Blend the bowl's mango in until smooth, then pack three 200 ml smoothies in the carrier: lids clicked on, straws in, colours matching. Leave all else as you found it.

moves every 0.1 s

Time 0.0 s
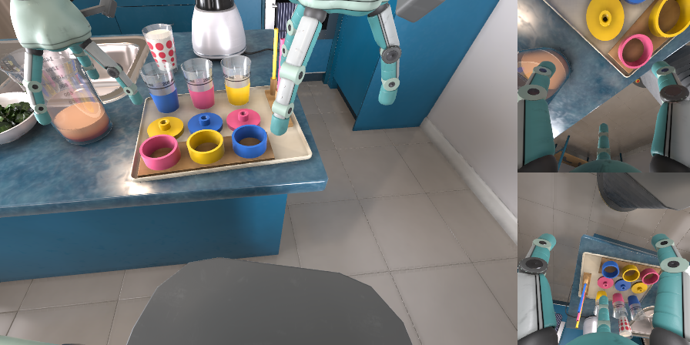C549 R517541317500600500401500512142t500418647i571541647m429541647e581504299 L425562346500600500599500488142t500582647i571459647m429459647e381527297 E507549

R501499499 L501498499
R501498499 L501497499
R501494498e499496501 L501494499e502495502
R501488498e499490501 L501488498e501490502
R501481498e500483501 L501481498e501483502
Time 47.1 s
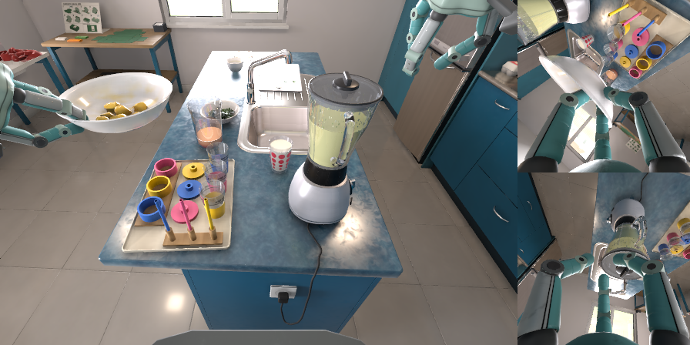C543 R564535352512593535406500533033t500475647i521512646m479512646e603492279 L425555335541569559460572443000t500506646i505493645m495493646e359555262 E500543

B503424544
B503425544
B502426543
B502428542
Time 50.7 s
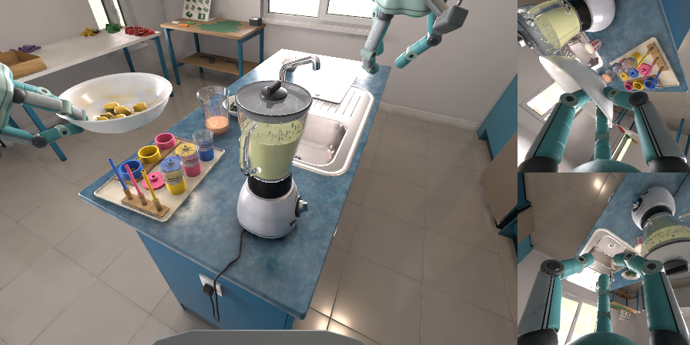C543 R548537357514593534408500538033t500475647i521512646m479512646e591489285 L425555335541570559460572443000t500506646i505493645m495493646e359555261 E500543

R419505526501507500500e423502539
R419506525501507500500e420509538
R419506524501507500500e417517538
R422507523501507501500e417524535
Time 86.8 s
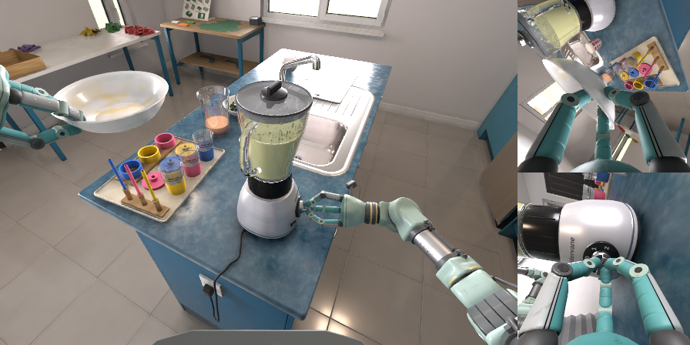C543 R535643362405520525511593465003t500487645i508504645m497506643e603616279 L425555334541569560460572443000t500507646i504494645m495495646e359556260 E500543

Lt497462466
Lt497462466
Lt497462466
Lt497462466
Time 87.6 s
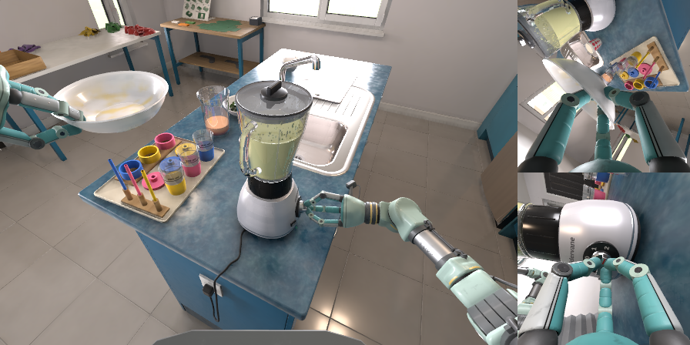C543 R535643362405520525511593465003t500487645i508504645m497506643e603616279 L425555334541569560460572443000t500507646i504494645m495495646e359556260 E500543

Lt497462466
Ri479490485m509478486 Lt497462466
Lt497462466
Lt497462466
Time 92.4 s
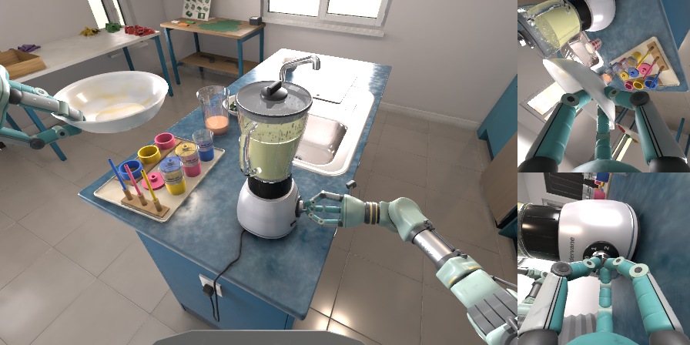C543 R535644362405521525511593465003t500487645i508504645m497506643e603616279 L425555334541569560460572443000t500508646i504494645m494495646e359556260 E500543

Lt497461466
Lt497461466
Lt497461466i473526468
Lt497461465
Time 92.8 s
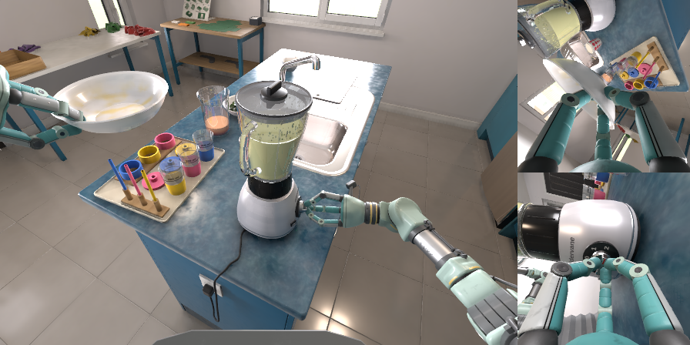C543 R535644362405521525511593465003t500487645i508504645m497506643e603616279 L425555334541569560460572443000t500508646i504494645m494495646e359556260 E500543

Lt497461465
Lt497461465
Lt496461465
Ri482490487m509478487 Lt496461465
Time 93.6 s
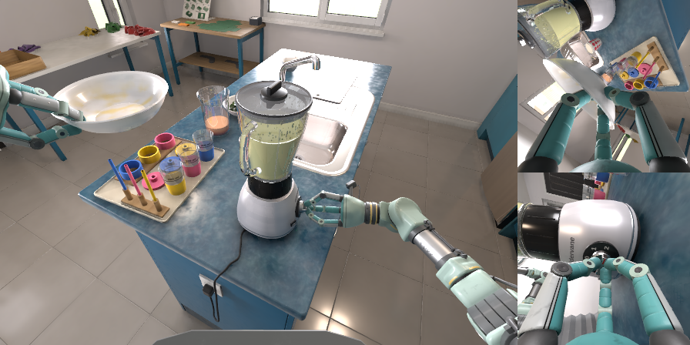C543 R535644362405521525511593465003t500487645i508504645m497506643e603616279 L425555334541569560460572443000t500508646i504494645m494495646e359556260 E500543

Lt496461465
Lt496461465
Lt496461465
Lt496461465
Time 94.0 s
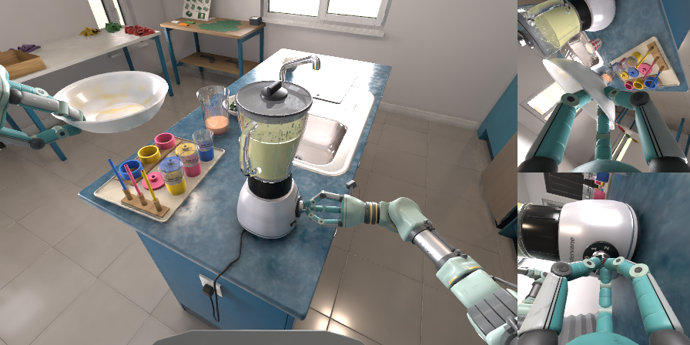C543 R535644362405521525511593465003t500487645i508504645m497506643e603616279 L425555334541569560460572443000t500508646i504494645m494495646e359556260 E500543

Lt496461465
Lt496461465
Lt496461465
Lt496461465
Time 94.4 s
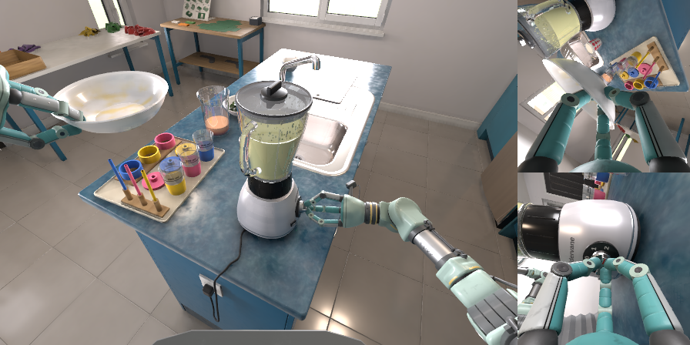C543 R535644362405521525511593465003t500487645i508504645m497506643e603616279 L425555334541569560460572443000t500508646i504494645m494495646e359556260 E500543

Lt496461465
Lt496461465
Lt496461465
Lt496461465
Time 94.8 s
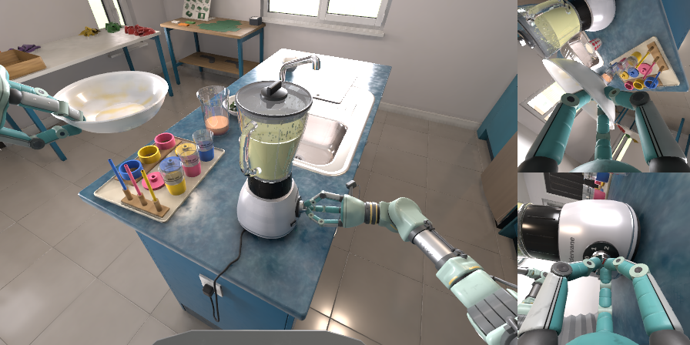C543 R535644362405521525511593465003t500487645i508504645m497506643e603616279 L425555334541569560460572443000t500508646i504494645m494495646e359556260 E500543

Ri483489488 Lt496461465
Lt496461465
Lt496461465
Lt496461465
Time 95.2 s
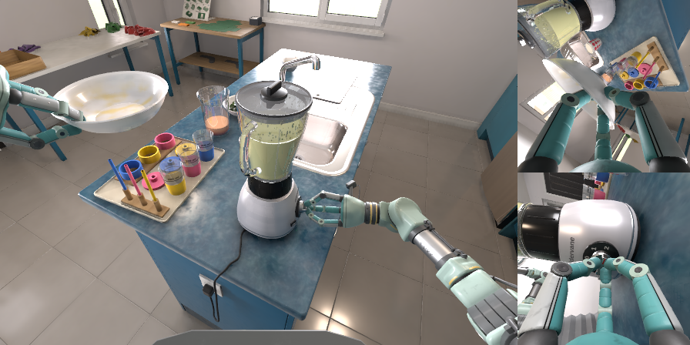C543 R535644362405521525511593465003t500487645i508504645m497506643e603616279 L425555334541569560460572443000t500508646i504494645m494495646e359556260 E500543

Lt496461465
Lt496461465
Lt496461465
Lt496461465
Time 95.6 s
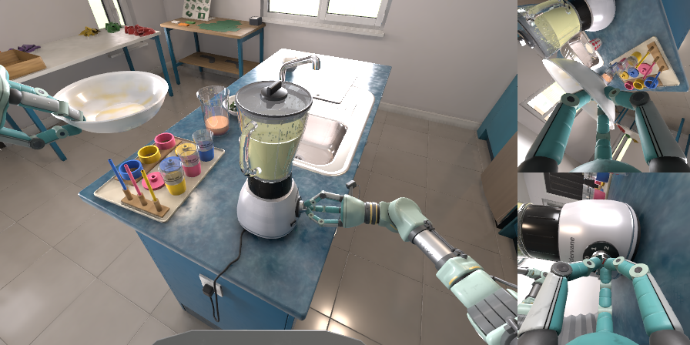C543 R535644362405521525511593465003t500487645i508504645m497506643e603616279 L425555334541569560460572443000t500508646i504494645m494495646e359556260 E500543

Lt496461465
Lt496461465
Lt496461465
Lt496461465
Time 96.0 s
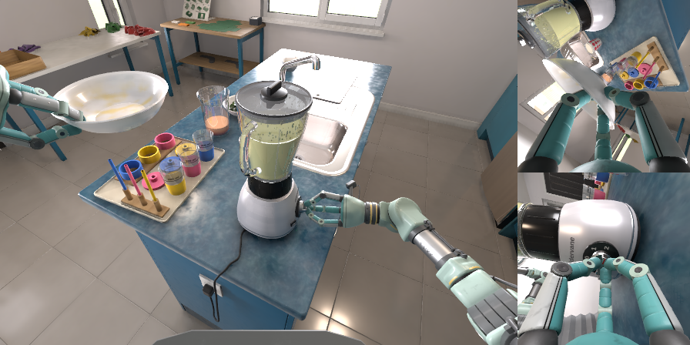C543 R535644362405521525511593465003t500487645i508504645m497506643e603616279 L425555334541569560460572443000t500508646i504494645m494495646e359556260 E500543

Lt496461465
Lt496461465
Lt496461465
Lt496461465
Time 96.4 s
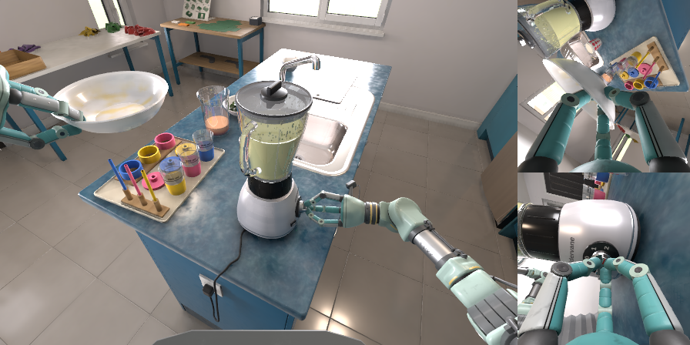C543 R535644362405521525511593465003t500487645i508504645m497506643e603616279 L425555334541569560460572443000t500508646i504494645m494495646e359556260 E500543

Lt496461466i473527469
Lt496461466
Lt496461465
Lt496461465
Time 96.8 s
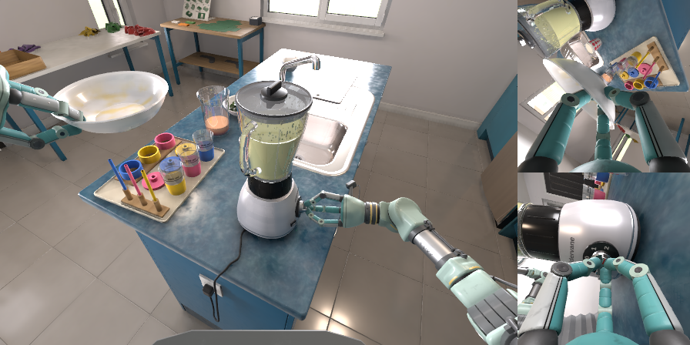C543 R535644362405521525511593465003t500487645i508504645m497506643e603616279 L425555334541569560460572443000t500508646i504494645m494495646e359556260 E500543

Lt496461465
Lt496461465
Lt496461466
Lt496461466
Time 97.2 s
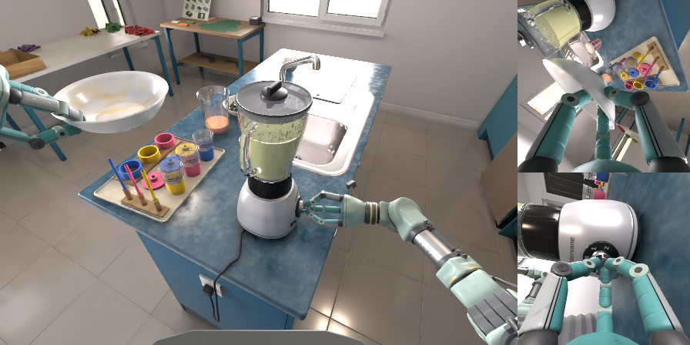C543 R535644362405521525511593465003t500487645i508504645m497506643e603616279 L425555334541569560460572443000t500508646i504494645m494495646e359556260 E500543

Lt496461466
Lt496461465
Lt496461465
Lt496461466
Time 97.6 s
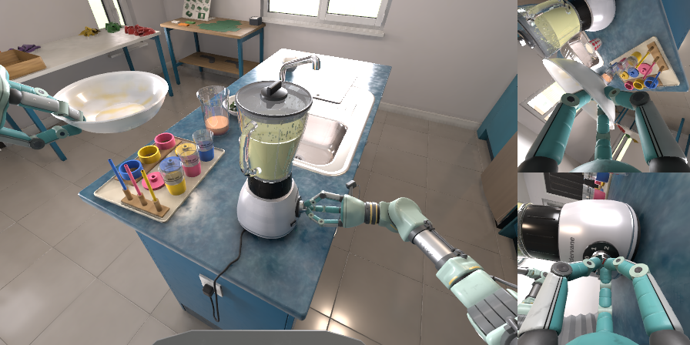C543 R535644362405521525511593465003t500487645i508504645m497506643e603616279 L425555334541569560460572443000t500508646i504494645m494495646e359556260 E500543

Lt496461466
Lt496461466
Lt496461466
Lt496461466
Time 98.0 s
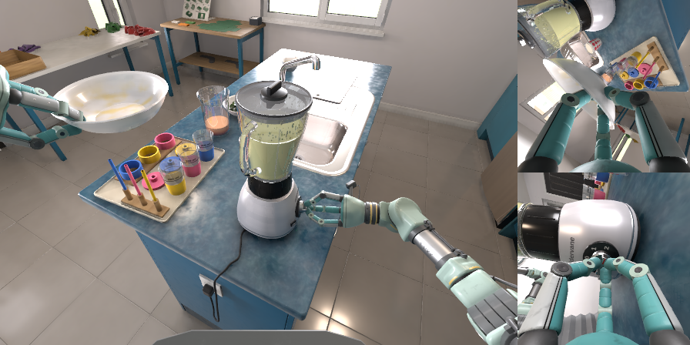C543 R535644362405521525511593465003t500487645i508504645m497506643e603616279 L425555334541569560460572443000t500508646i504494645m494495646e359556260 E500543

Lt496461466
Lt496461466
Lt496461465
Lt496461465
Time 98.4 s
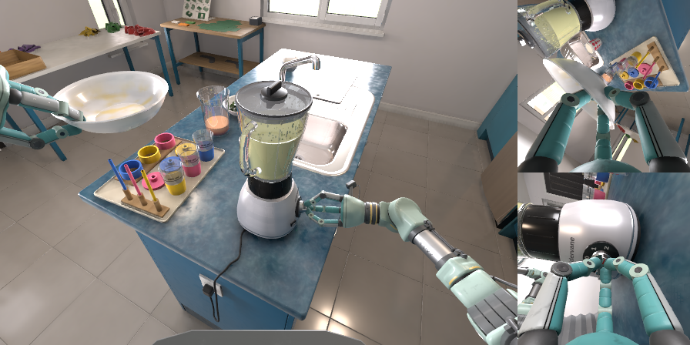C543 R535644362405521525511593465003t500487645i508504645m497506643e603616279 L425555334541569560460572443000t500508646i504494645m494495646e359556260 E500543

Lt496461466
Lt496461466
Lt496461466
Lt496461465
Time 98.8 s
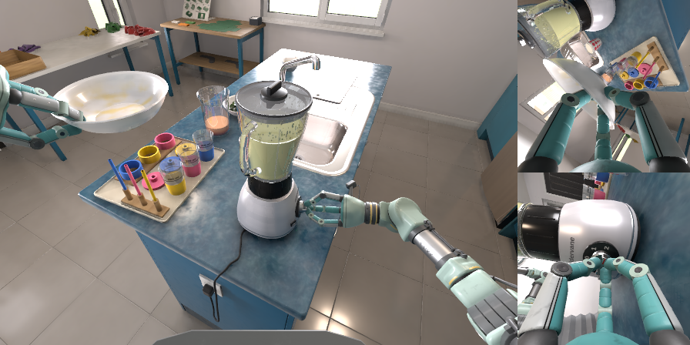C543 R535644362405521525511593465003t500487645i508504645m497506643e603616279 L425555334541569560460572443000t500508646i504494645m494495646e359556260 E500543

Lt496461465
Lt496461465
Lt496461466
Lt496461466
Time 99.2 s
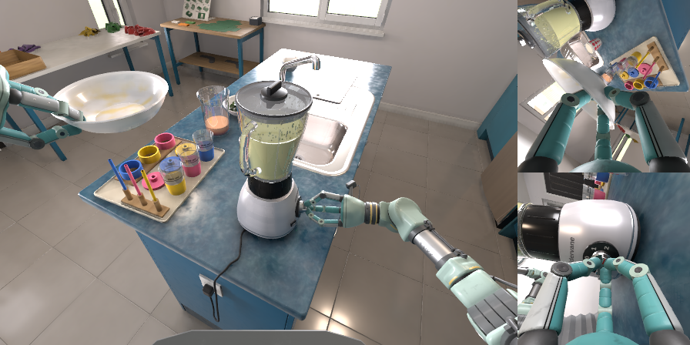C543 R535644362405521525511593465003t500487645i508504645m497506643e603616279 L425555334541569560460572443000t500508646i504494645m494495646e359556260 E500543

Lt496461465
Lt496461465
Ri484489488 Lt496461465m535530454
Lt496461465
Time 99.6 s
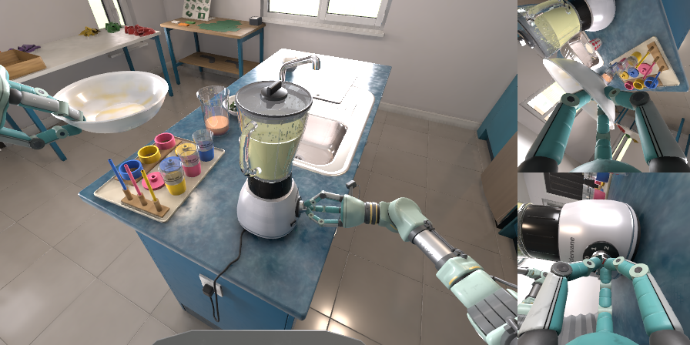C543 R535644362405521525511593465003t500487645i508504645m497506643e603616279 L425555334541569560460572443000t500508646i504494645m494495646e359556260 E500543

Lt496461465
Lt496461465
Lt496461465
Lt496461465
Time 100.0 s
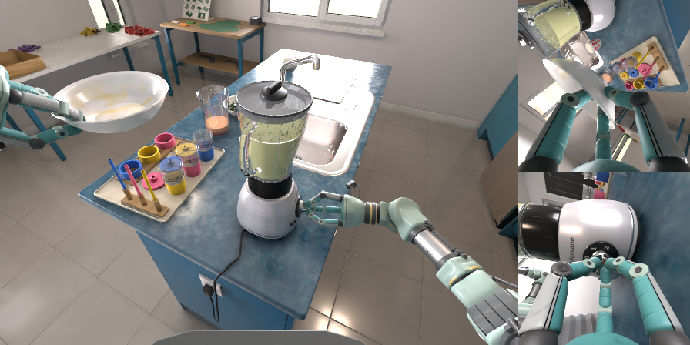C543 R535644362405521525511593465003t500487645i508504645m497506643e603616279 L425555334541569560460572443000t500508646i504494645m494495646e359556260 E500543

Lt496461465
Lt496461465
Lt496461465
Lt496461465
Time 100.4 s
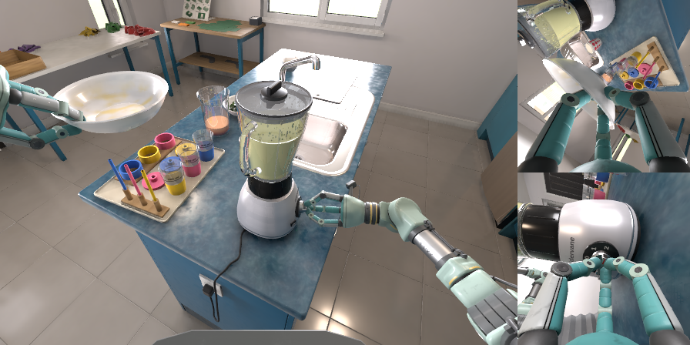C543 R535644362405521525511593465003t500487645i508504645m497506643e603616279 L425555334541569560460572443000t500508646i504494645m494495646e359556260 E500543

Lt496461465
Lt496461465
Lt496461465
Lt496461465
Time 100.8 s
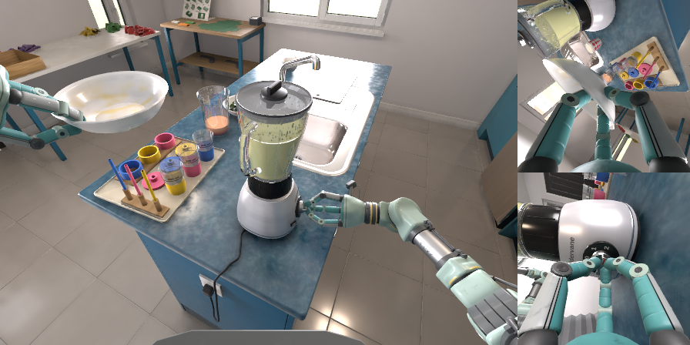C543 R535644362405521525511593465003t500487645i508504645m497506643e603616279 L425555334541569560460572443000t500508646i504494645m494495646e359556260 E500543

Lt496461465
Lt496461465
Lt496461465
Lt496461465
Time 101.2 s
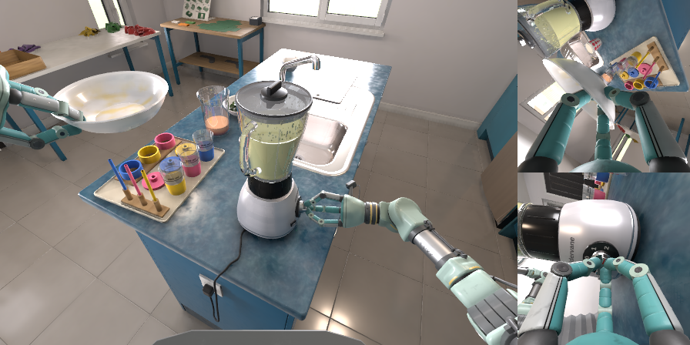C543 R535644362405521525511593465003t500487645i508504645m497506643e603616279 L425555334541569560460572443000t500508646i504494645m494495646e359556260 E500543

Lt496461465
Lt496461465
Lt496461465
Lt496461465
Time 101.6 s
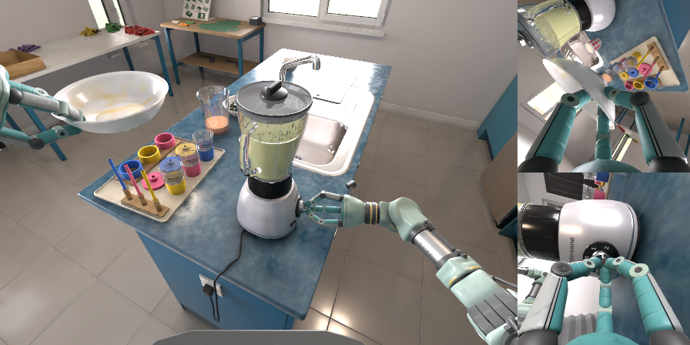C543 R535644362405521525511593465003t500487645i508504645m497506643e603616279 L425555334541569560460572443000t500508646i504494645m494495646e359556260 E500543

Lt496461465
Lt496461465
Lt496461465
Lt496461465
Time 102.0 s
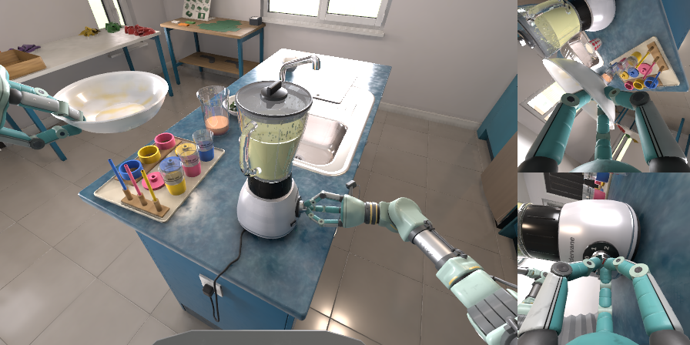C543 R535644362405521525511593465003t500487645i508504645m497506643e603616279 L425555334541569560460572443000t500508646i504494645m494495646e359556260 E500543

R499497497505499500500t499522486i485489489m509479487 Lt496461465
R499497497511497498500 Lt496461465
R499497498523495494500 Lt496461465
R499497498535492491500 Lt496461465
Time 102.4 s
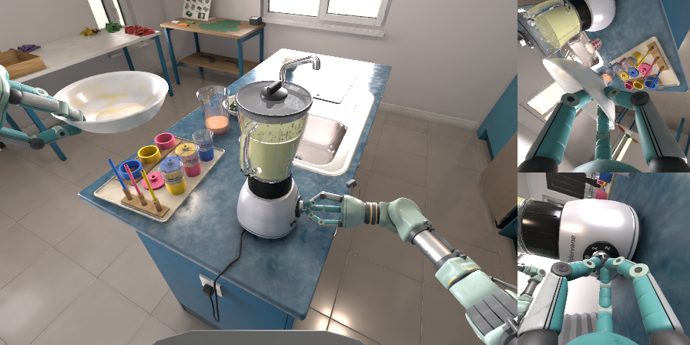C543 R535644362405520525513595473003t500487645i508505645m497505643e603617279 L425555334541569560460572443000t500508646i504494645m494495646e359556260 E500543

R499496499546490488500 Lt496461465
R499496499553489486500 Lt496461465
R499496499556488485500 Lt496461465
R499496498558488484500 Lt496461465
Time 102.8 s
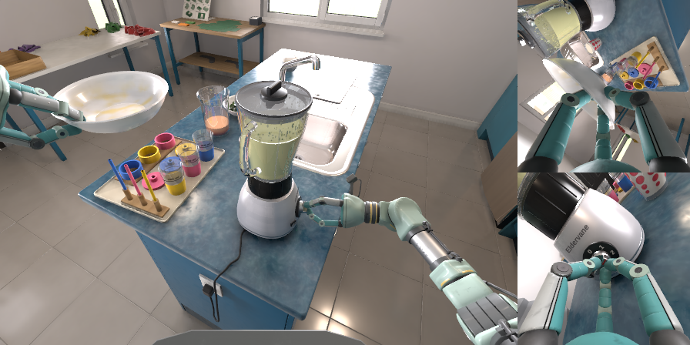C543 R535643363405520525526594522003t500487645i507505645m496505643e599619278 L425555334541569560460572443000t500508646i504494645m494495646e359556260 E500543

R499496498558487484500 Lt496461465
R499496498558487484500 Lt496461466
R499496498558487484500 Lt496461466
R499497498558487485500t499521486i487487489m511480487 Lt496461465
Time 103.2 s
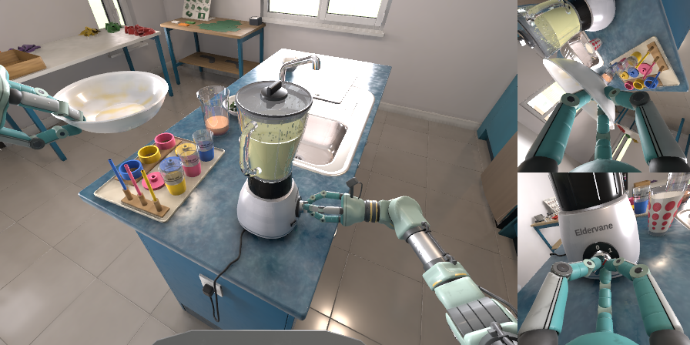C543 R535643363405520525533559574003t500487645i507505645m496505643e596622278 L425555334541569560461572443000t500508646i504494645m494495646e359556260 E500543

R499497498557488485500 Lt496461465
R499497498555488486500 Lt496461465
R499497498546490488500 Lt496461466
R499498498535492490500 Lt496461466
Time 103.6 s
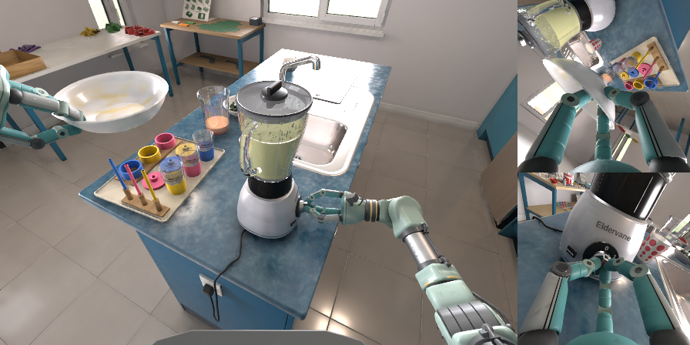C543 R535642364405520525527505596003t500487645i507505645m496505643e592625278 L425555335541569560461572443000t500508646i504494645m494495646e359556261 E500543

R500498498522495494500 Lt496461465
Rt499522487i488486490 Lt496461465
R500499497503499499500 Lt496461465
R500500497496501501500 Lt496461466
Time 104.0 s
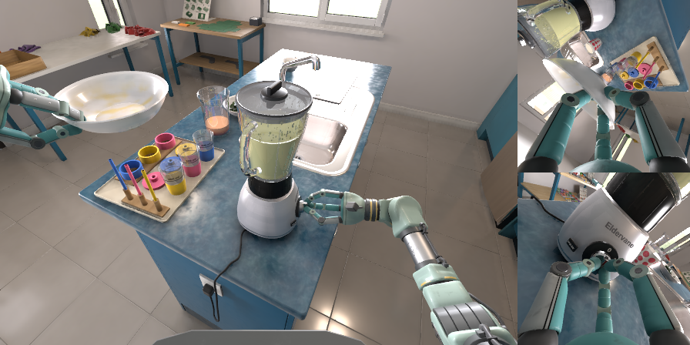C543 R535642364405520525523486596003t500486645i506505645m495504643e590625278 L425555335541569560461572443000t500508646i504494645m494495646e359556261 E500543

R500500497494501501500t499522487i490485491m513482487 Lt496461466
Rt499522487 Lt496461465
Rt499522487 Lt496461465
Rt499522486 Lt496461465
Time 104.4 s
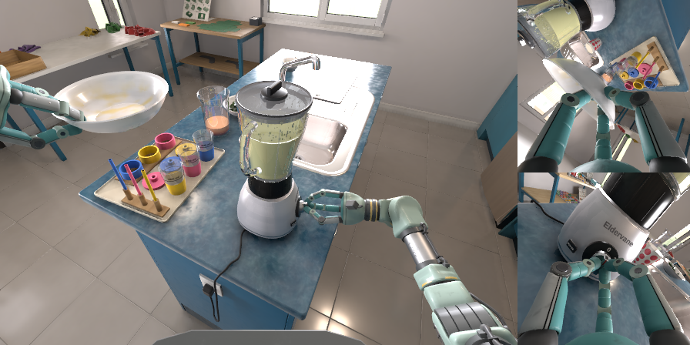C543 R535642364405520525524492597003t500486645i506505645m495504643e591625278 L425555335541569560461572443000t500508646i504494645m494495646e359556261 E500543

Rt499522486 Lt496461466
Rt499522487 Lt496461466
Rt499519489i491487492m512485489 Lt496461466
Rt499508496i496494497m505494496 Lt496461465
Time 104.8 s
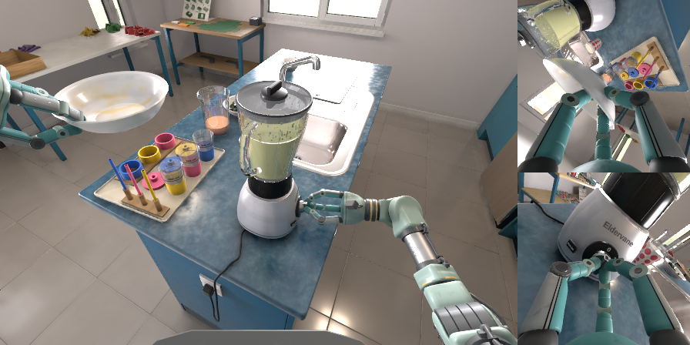C543 R535642364405520525524492597003t500486645i506505645m495504643e591625278 L425555335541569560461572443000t500508646i504494645m494495646e359556261 E500543

Rt500499500i501500500m499500500 Lt496461465
Rt500498500i502501500m498501500 Lt496461465
Rt500497500i503501500m497501500 Lt496461466
Rt500496500i504501500m496501500 Lt496461466
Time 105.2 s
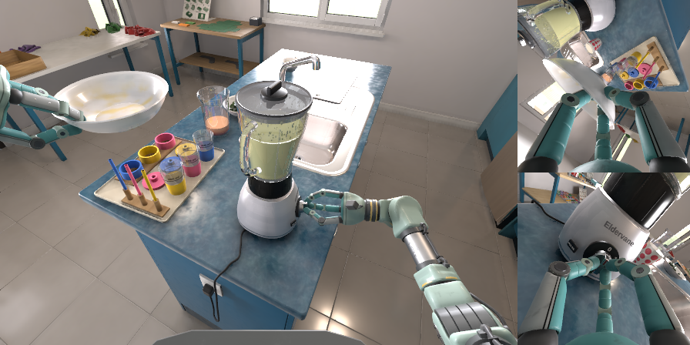C543 R535642364405520525524492597007t500484645i508507646m494506643e591625278 L425555335541569560461572443000t500508646i504494645m494495646e359556261 E500543

Rt500489501i515506501m486506502 Lt496461466
Rt500483501i524511500m476511502 Lt496461465
Rt500487501i527511500m479510502 Lt496461465
Ri514506500m488506501 Lt496461466
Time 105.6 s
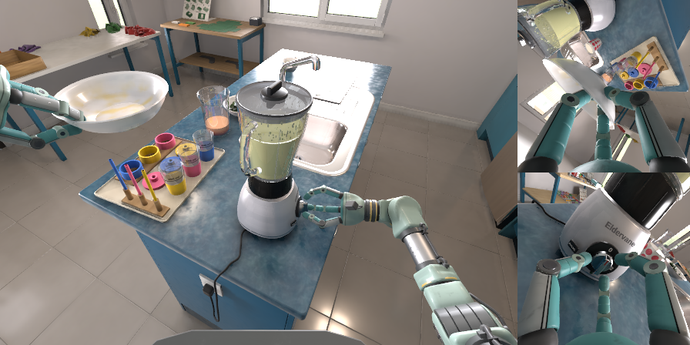C543 R535642364405520525524492597045t500469646i527516646m475515645e591625278 L425555335541569560461572443000t500508646i504494645m494495646e359556261 E500543

Ri503501501m497502501 Lt496461466
Ri496499501m500500501 Lt496461466
Lt496461465
R506497498 Lt496461465
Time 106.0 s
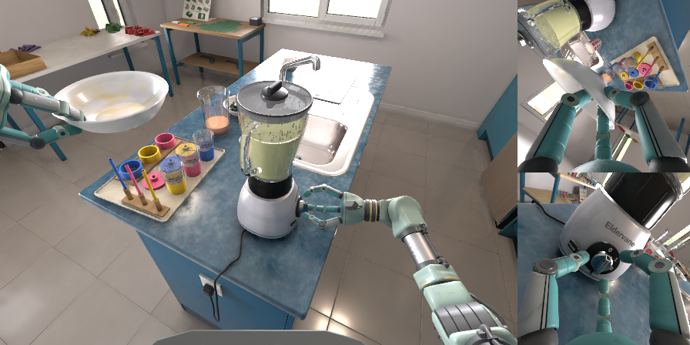C543 R535642364405520525524492597051t500467647i530517647m471517646e591625278 L425555335541569560461572443000t500508646i504494645m494495646e359556261 E500543

R512496496i499499500 Lt496461466
R526493492 Lt496461466
R539490488 Lt496461466
R547484482500500501500 Lt496461465
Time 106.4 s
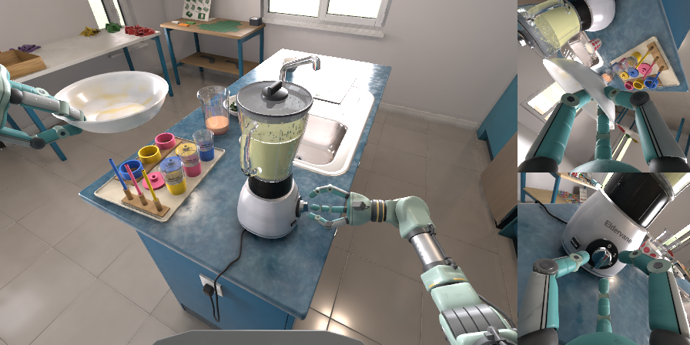C543 R541641362405520525524492597050t500467647i529516646m471517647e595624277 L425555335541569560461572443000t500508646i504494645m494495646e360556261 E500543

R547477476500500502500 Lt496461465
R535464467500499504500 Lt496461466
R520450458500498506500 Lt496461466
R506438450499498508500e531496460 Lt496461466
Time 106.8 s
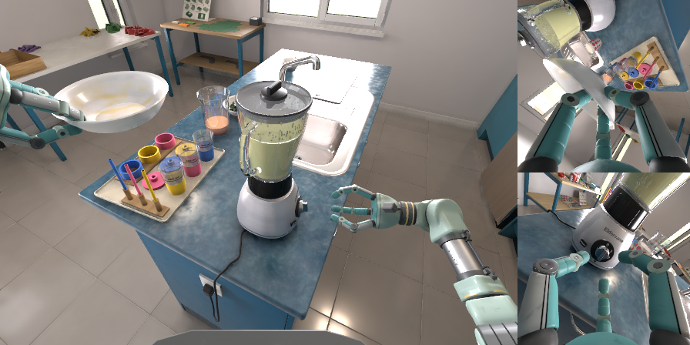C543 R552632354405518525524492597050t500467647i529516646m471517647e605622269 L425555335541569560460572443000t500508646i504494645m494495646e359556261 E500543

R498431445498497509500e530495458 Lt496461465
R494428442498497509500e528493459 Lt496461465
R493428442498497510500 Lt496461465
R493429443499497510500 Lt496461465
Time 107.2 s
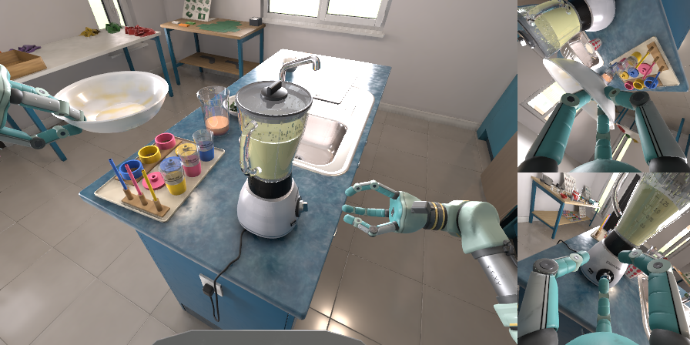C543 R552611338403510523523496597050t500467647i529516646m471517647e615620256 L425555335541569560461572443000t500508646i504494645m494495646e359556261 E500543

R494432445499497510500 Lt496461465
R495443454499498508500 Lt496461465
R496456464499498506500 Lt496461465
R497472477 Lt496461465
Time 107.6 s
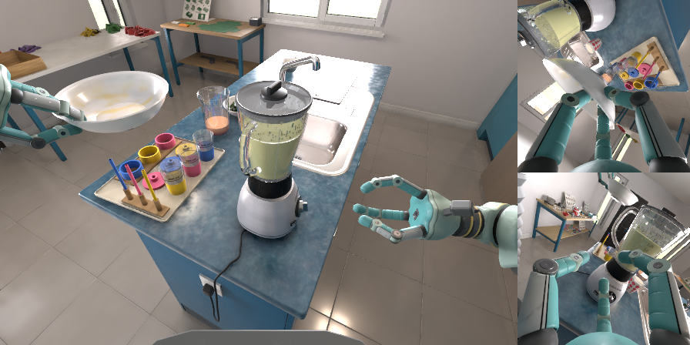C543 R550592324402502521521500598050t500467647i529516646m471517647e622615247 L425555335541569560460572443000t500508646i504494645m494495646e359556262 E500543

Lt496461465
Lt496461465
Lt496461465
Lt496461465
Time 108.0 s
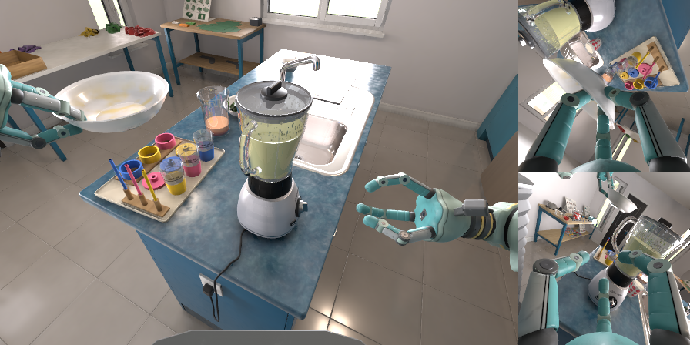C543 R549589321402500520520500598050t500467647i529516646m471517647e623614245 L425555335541569560461572443000t500508646i504494645m494495646e359556262 E500543

Lt496461465
Lt496461465
Lt496461465 B500502499
Lt496461465 B500505497
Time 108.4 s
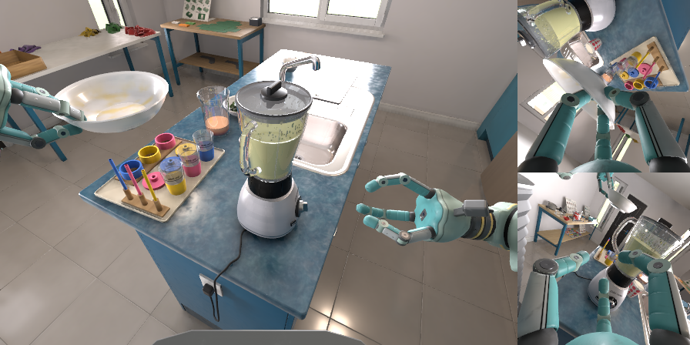C543 R549589321402500520520500598050t500467647i529516646m471517647e623614245 L425555335541569560460572443000t500508646i504494645m494495646e359556262 E500543

Lt496461465 B500511494
Lt496461465 B500516491
Lt496461465 B500521488
Lt496461465 B501526485
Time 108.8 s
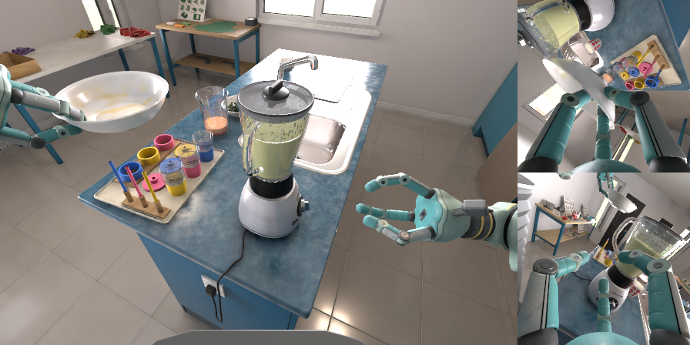C543 R549589321402500520520500598050t500467647i529516646m471517647e622614245 L424555335541569560460572443000t500508646i504494645m494495646e358556262 E500543

Lt496461465 B501531483
Lt496461465 B501535480
Lt496461465 B501539477
Lt496461465 B501544475
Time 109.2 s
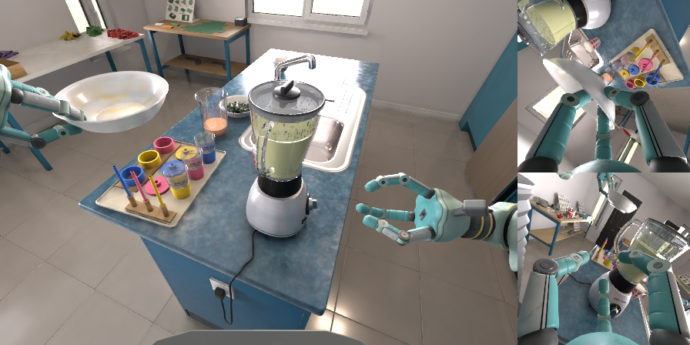C543 R549589321402500520520500598050t500467647i529516646m471517647e622614245 L425555335541569560460572443000t500508646i504494645m494495646e359556262 E500543

Lt496461465 B502548473
Lt496461465 B502552471
Lt496461465i473527468 B502555468
Lt496461465 B502559466
